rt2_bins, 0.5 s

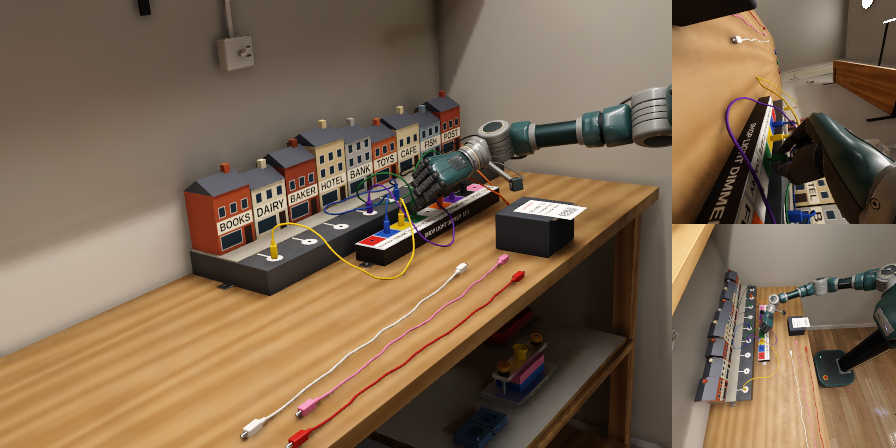R 708 -100 61, 62 39 -68, -20 92 35, 1, tips 11 33 125, 16 55 126, 7 43 69, -10 41 62, -21 40 56. Base. Camera -160 1148 550, 62 -71 -32, -77 -64 -8

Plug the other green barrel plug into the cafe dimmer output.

0 127 129 128 99 122 129 255 127 129 127 128 128 128 128 128 128 128 128 128 128 128 128 128 128 128
